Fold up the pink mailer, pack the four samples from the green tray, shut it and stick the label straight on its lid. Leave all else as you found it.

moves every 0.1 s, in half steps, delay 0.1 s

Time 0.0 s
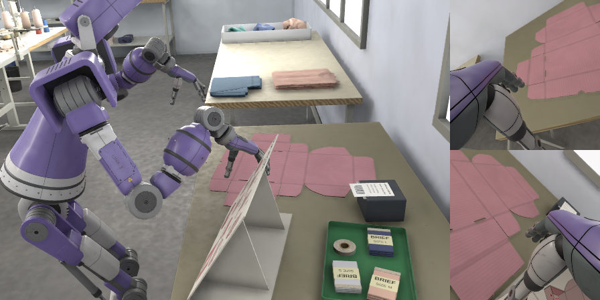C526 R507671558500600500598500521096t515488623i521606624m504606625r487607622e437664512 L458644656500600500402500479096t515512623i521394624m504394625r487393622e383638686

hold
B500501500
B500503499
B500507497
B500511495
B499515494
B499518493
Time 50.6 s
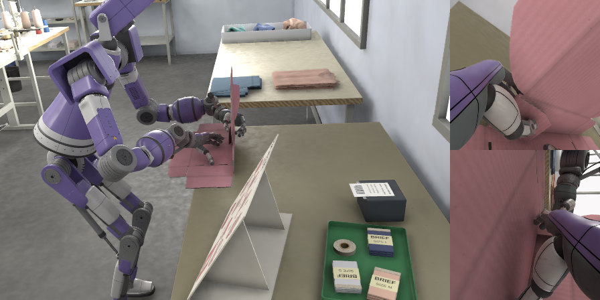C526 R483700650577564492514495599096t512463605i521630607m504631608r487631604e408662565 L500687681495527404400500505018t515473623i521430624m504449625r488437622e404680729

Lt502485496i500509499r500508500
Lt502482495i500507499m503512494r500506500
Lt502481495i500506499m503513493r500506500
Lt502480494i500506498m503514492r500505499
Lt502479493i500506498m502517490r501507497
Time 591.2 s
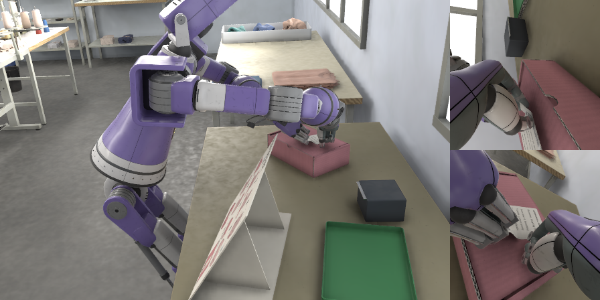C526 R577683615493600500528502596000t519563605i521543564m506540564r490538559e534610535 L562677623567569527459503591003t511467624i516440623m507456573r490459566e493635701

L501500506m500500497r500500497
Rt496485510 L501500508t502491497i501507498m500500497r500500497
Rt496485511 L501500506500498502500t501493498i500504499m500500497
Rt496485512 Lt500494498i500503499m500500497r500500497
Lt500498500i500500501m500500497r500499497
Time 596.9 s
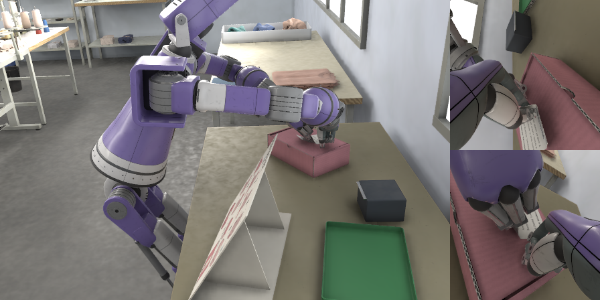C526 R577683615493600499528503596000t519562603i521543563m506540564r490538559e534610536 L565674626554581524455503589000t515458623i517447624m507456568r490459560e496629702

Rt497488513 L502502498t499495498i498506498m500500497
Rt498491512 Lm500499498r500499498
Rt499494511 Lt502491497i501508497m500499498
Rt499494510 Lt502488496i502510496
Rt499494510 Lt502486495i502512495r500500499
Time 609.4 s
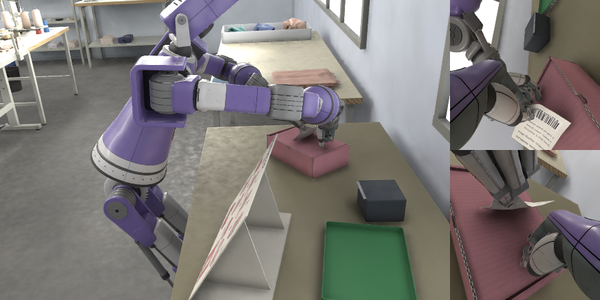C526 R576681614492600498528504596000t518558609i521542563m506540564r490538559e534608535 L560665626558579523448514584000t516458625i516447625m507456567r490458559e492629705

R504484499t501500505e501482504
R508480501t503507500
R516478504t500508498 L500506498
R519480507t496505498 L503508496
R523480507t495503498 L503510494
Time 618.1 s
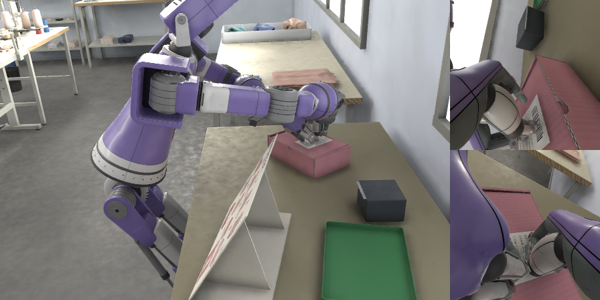C526 R573682628486599491513511599000t519562605i521542563m506540564r490538559e533616553 L563676621557578525445514582018t515476624i515429625m506457573r490460566e494637699

Rt500501505
Rt500501505 L496494499
Rt500500505 L492488497
Rt500500505 L491484495
Rt500499505 L489484494
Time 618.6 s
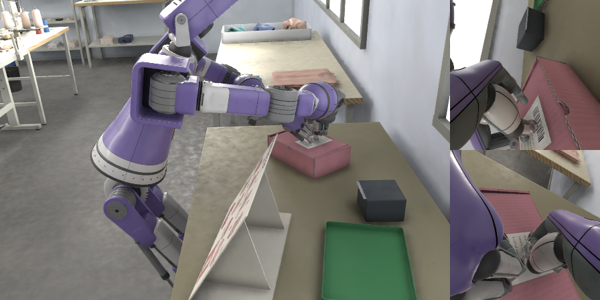C526 R573681628486599492513510599000t519563607i521543564m506540564r490538559e533616553 L562674621557578525445514582016t515475624i515430625m506457574r490460566e495637699

L489484494
Rt499498503 L488484496
Rt499497502 L488484496
Rt499497501 L490484497
Rt499496501 L493486495
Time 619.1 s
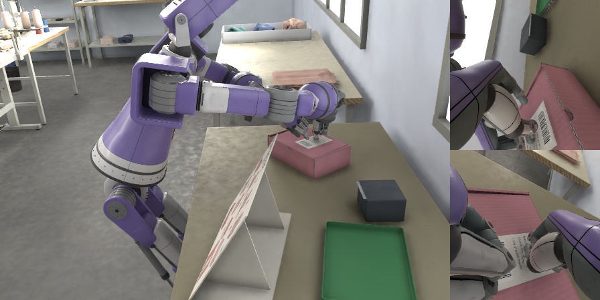C526 R573681628486599492513510599000t519563608i521543564m506540564r490538559e533616553 L559670619557578525445514582016t515475624i515430625m506457574r490460566e495636699

Rt499496501 L495490495
Rt499497501
Rt499498501 L500498500
Rt499499502
Rt500500503
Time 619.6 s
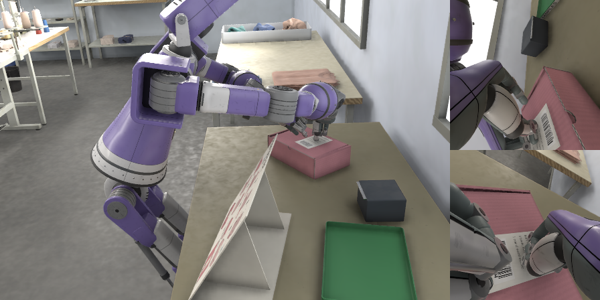C526 R573682628486599491513511599000t519562605i521542563m506540564r490538559e533616553 L557668619557579525445514582016t515475624i515430625m506457574r490460566e496636699

Rt500501504 Lt500498500i500502500
Rt500501505 L497502504t500496500i500504500
Rt500501505 L497504508t500496500i500504500
Rt500500505 L499508510500502502500t500497500i500505500
Rt500499505 L503512510502502502500t500497499i500503499m500499500
L511516510505504505500t500499500i500501500
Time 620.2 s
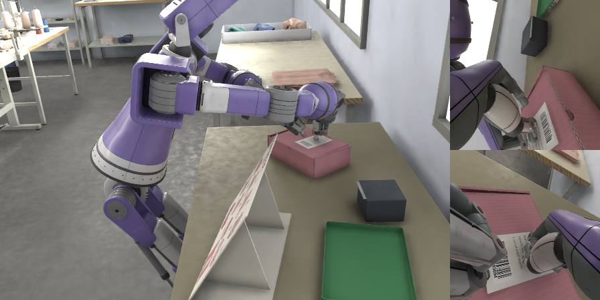C526 R573681628486599492513510599000t519563608i521543564m506540564r490538559e533616553 L557668620557579524445514583010t515471624i515434625m506457574r490460566e494636700

Rt500498504 L520516505507508505500t500498499i500502499
Rt499498503 L526518503509510507500t500494499i500506499m500500498r500500498
Rt499498502 L526518503509510507500t499500500i500501500m500500501r501500500e519486496
Rt499497501 L524516503507508505500t500499500i500501500m500500501r501500500
Rt499497501 L520516501505506505500t500504501i500497501r500500501
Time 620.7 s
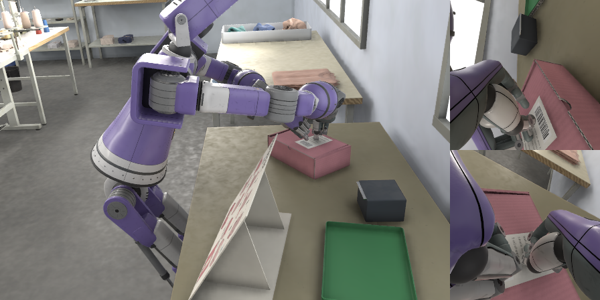C526 R573681628486599492513510599000t519563608i521543564m506540564r490538559e533616553 L561673621554580526450505587004t515467623i516439624m506456573r490460565e497633700

Rt499496501 L512518500t500502501
Rt499497500 L508518501502502500500
Rt499498501 L502516500
Rt499499502 L500514500i499500500
Rt500500503 L500514500
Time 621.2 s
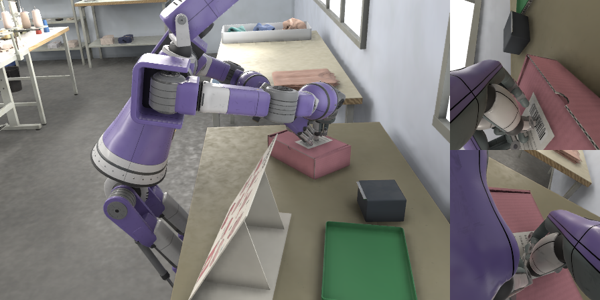C526 R573682628486599491513511599000t519562604i521542563m506540564r490538559e533616553 L564677621554580527453502588008t515470625i516436625m506456574r490460566e498634698

Rt500501504 L500514500
Rt500501505 L502516500
Rt501501505 L502516500
Rt500501505 L500516502t503500500
Rt500500505 L500516502499500504500t504500500
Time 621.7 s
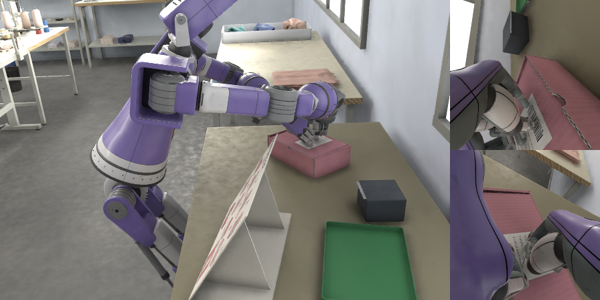C526 R573681628486599492513510599000t519563607i521543564m506540564r490538559e533616553 L564678621555579527453502588008t513470624i515438625m506456574r490460566e498635698

Rt500499505 Li500498501
Lt505500500
Rt500498503
Rt499497501 Lt506500500i500497501
R498514498t499496501
R498508498t498495501
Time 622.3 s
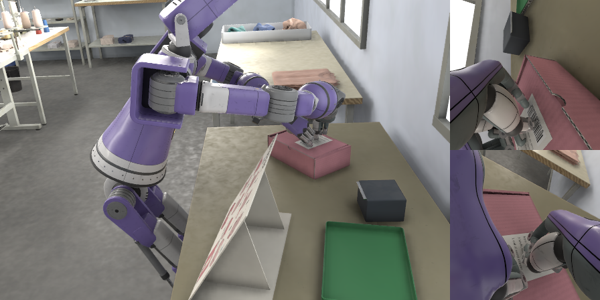C526 R573681628486599492513510599000t519563608i521543564m506540564r490538559e533616553 L564678621555579526453503588008t513470624i515438625m506456574r490460566e498635698

R500498498t499496501 Lt507500500i500496501
R500486498t499497501
R502474498t500501499 Li499495501
R506466497t499503501 Lt507499501
R512462489t497503502 Lt508499501
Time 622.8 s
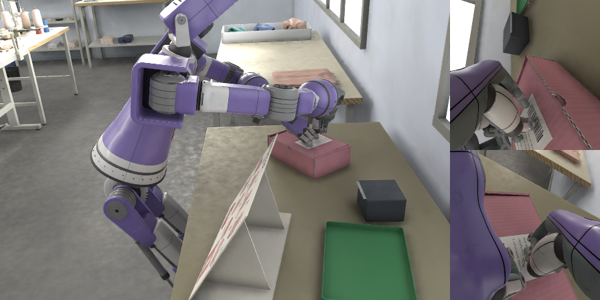C526 R573678627486599491512511599000t518559608i521542563m506540564r490538559e534614552 L565678621555579526454503589008t513471624i515438625m506456574r490460566e498635698

R519460480t496502502 Li499495501
R524458471500504500500t497502501 Li499495501
R525456451500512500500t498502501 Lt509500500
R522458430500522500500 L500512502i499495501
R519460416500530502500t498502500e498462409 L500504502
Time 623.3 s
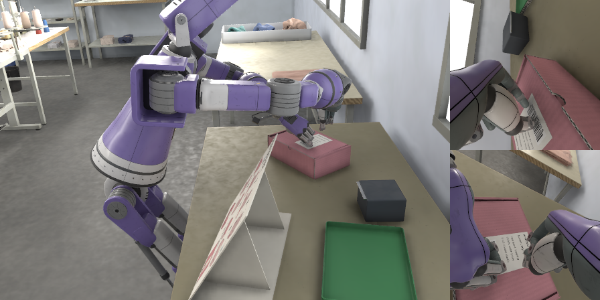C526 R577667621486599491516511598000t514559612i521542564m505540564r490538559e535608546 L564678621554580527453502588008t513469624i515437625m506456574r490460566e498635698

R519458406500534502500e491458404 L500494502t509501501
R517456403500534500500e484462407 L502486502t509501501i500499500
R515458405500534500500e480468412 L507480505i500502499
R512470425502528502500e481474435 L520484513t497500500i501503499
R509478445500520502500 L535490523t493500500
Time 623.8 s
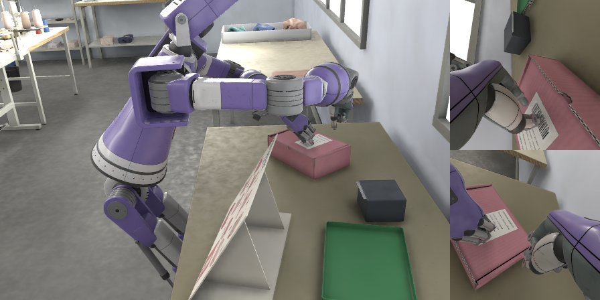C526 R582656597484599496545511589000t514558614i521542564m505540565r490538559e532599521 L565675622553580527453501588010t523470625i515434626m506456575r490460566e499633699

R506486473500510500500 L545496528t493500499i500501500
Rm500500499 L546500530
L546500530
L545500528
R500502500 L534506521
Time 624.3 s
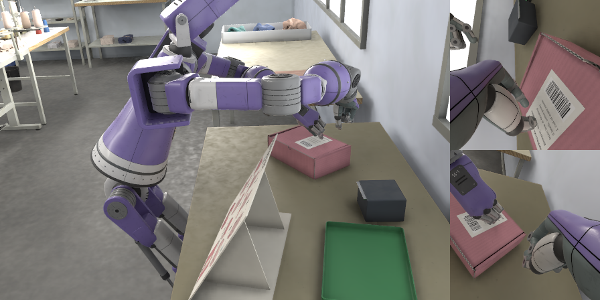C526 R583653589483599498553511584000t513558614i521542564m505541564r490538559e530596515 L576674629553580527453502588009t516470624i515436625m506456575r490460566e500629700

L518514513
L507516505
L502518502
L500516500
L500516500
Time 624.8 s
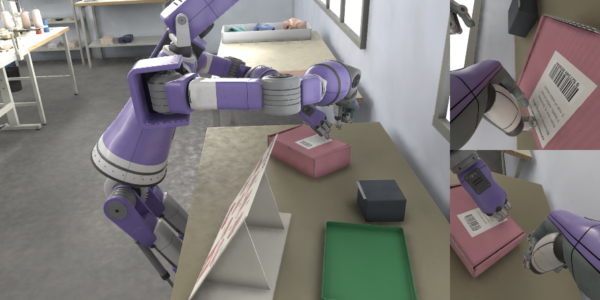C526 R583653589483599498553511584000t513558614i521542564m505541564r490538559e530596515 L581677632553580527453502588009t516470624i515436625m506456575r490460566e500629699

L500516500
L500516502
L500516502t502500501
hold
Lt503500501
hold
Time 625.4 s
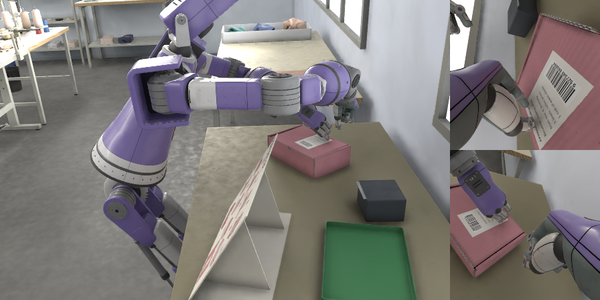C526 R583653589483599498553511584000t513558614i521542564m505541564r490538559e530596515 L581677632554580527453502588008t513470624i515437625m506456574r490460566e500630699

Lt504500500
Lt505500500
hold
Li500499501
R504500501 Lt506500501
Li500498501
Lt507500500
Lt507500500
hold
Lt508500500i500497500
L500514502
L500506502
L500496502e504488503
L500488502t508500501
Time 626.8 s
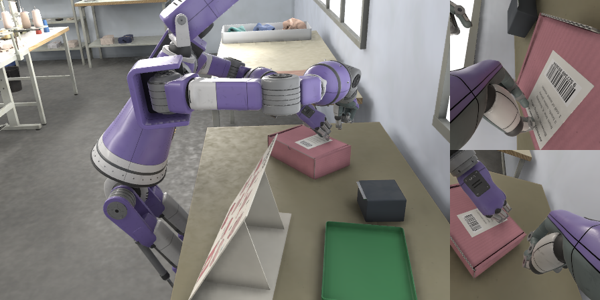C526 R583653589483599498553511584000t513558614i521542564m505541564r490538559e530596515 L581677632554580527453502589009t514470624i515436625m506456575r490460566e500630699

L498482500i500501500
L498480500t499500500
L500484500t495500500
Lt494500499
hold
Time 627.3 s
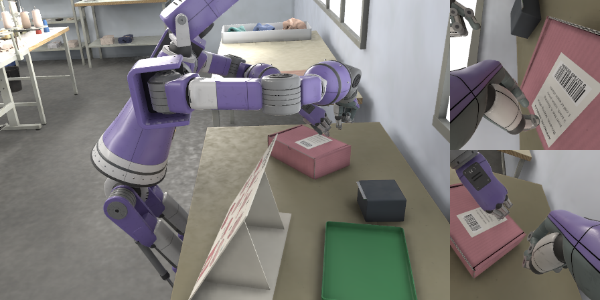C526 R583653589483599498553511584000t513558614i521542564m505541564r490538559e530596515 L581673632553580527453502588009t519470625i516436625m506456575r490460566e501627700

Lt498500500
hold
R500500498t500465510i500495525m500501534r499500533 L497492504t499506500i499494500
Rt501463510i500516554m499532559r497539562 L495480509t500512500i500489500
R501498496t501463508i502540558m499545555r498543556 L487464518t500516500i500484500
R501496494t502469502i500548536m499547528r498549528 L480450532500498500500t500518500i500482500
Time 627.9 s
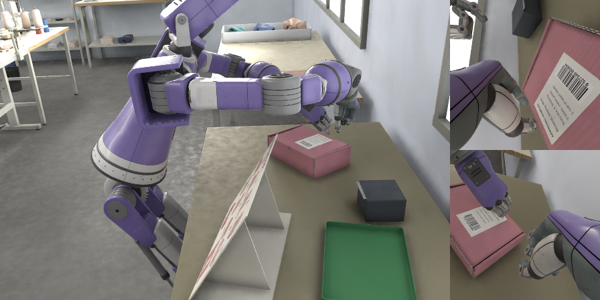C526 R583653589483599498553511584000t513534622i520537589m505541597r490537592e530596515 L581671633553580527453502588016t515475624i515431625m506456575r490460566e500626701

R503492494t501473501i500543511m500532506r499531505 L471446549500494500500t500518500i500482500
R503492494t501476500i499529501m500523501r500521502 L463448562500492500500t500519500i500482500
R501492492t500482498i500518499m500519500r500522500 L458454569500492500500t501516500i500483499
R501494490t500489498i500510498m500513500 L456458573500490500500t500515498i500486498
R501494492i500504499m500506500 L456462571500490500500
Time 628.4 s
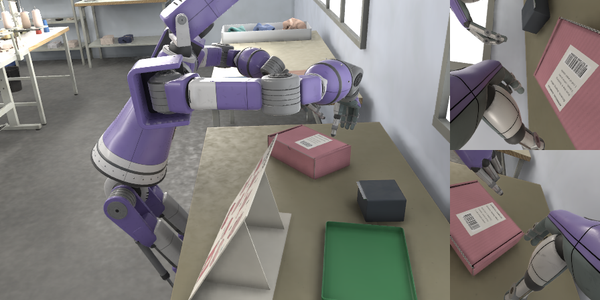C526 R584651587483599498553511584092t515494625i521601626m504600626r488598622e529595514 L572658646552580529449502586059t515503625i515402626m506456575r490460566e488616711

R503494492r500503500 L458464569500490502500
R503494494t500499500i500503499 L466468560500490502500
R501496496 L476478541
R501498496 L487488524500496500500
L495494509
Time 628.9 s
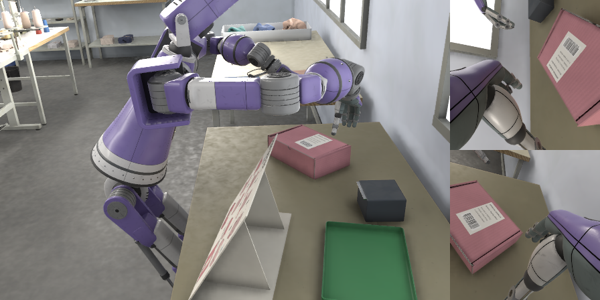C526 R584649586483599498552511584096t515488623i521605624m504606626r488607622e529595514 L562649663550580533442502582071t515512623i515394624m506456575r490460566e472605717

hold
L500500500
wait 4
R498500500
hold
R500500500
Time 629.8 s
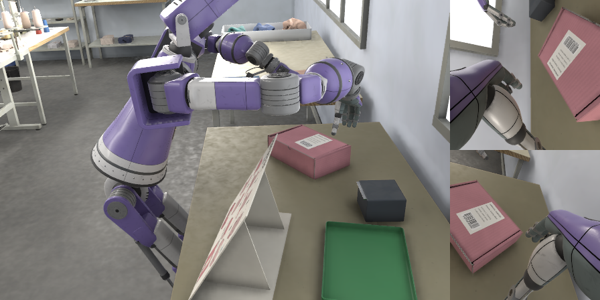C526 R584649585483599498553511584096t515488623i521606624m504606626r488607622e529595513 L562648664549580534441502581072t515512623i515394624m506456575r490460566e470604718

hold
hold
hold
hold
hold
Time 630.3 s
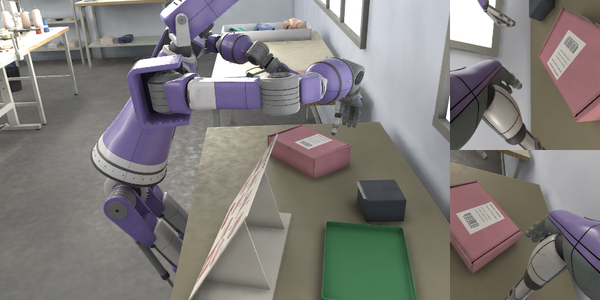C526 R584649585483599498553511584096t515488623i521606624m504606626r488607622e529595513 L562648664549580534441502581072t515512623i515394624m506456575r490460566e470604718

hold
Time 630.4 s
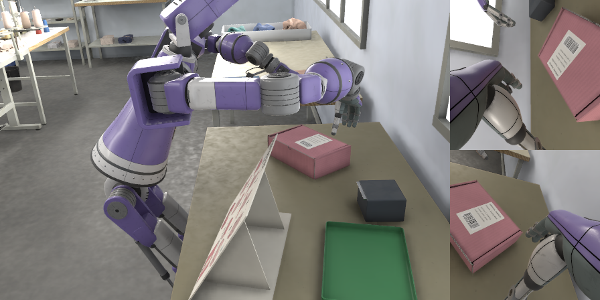C526 R584649585483599498553511584096t515488623i521606624m504606626r488607622e529595513 L562648664549580534441502581072t515512623i515394624m506456575r490460566e470604718

hold
hold
hold
hold
hold
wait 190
done
